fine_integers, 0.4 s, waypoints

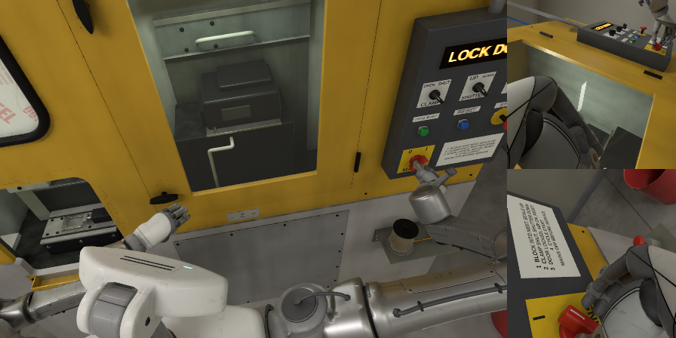R 538 -710 1080, 99 -7 -8, -11 -71 -70, 30, tips 15 28 134, 24 74 136, 6 74 135, -11 74 131. L 499 15 1091, 72 -46 -52, -4 72 -69, 0, tips 22 -48 87, 18 -52 135, 6 -47 80, -11 -43 72. Camera -129 -162 1848, 71 -4 -70, -15 -98 -9
53829,-71003,108028,-18422,8292,-17429,2961,1484,2795,13412,2447,7379,13553,645,7374,13517,-1126,7394,13137,49905,1479,109098,-4142,22111,-8628,0,2249,-4763,8666,1848,-5211,13462,647,-4699,8040,-1087,-4326,7181

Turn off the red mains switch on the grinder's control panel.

54607,-71000,108087,-18423,8276,-17435,3001,1452,2796,13409,2485,7402,13547,644,7368,13440,-1126,7393,13139,49942,1440,109093,-4138,22113,-8632,0,2273,-4768,8674,1805,-5234,13533,648,-4701,8115,-1088,-4326,7172
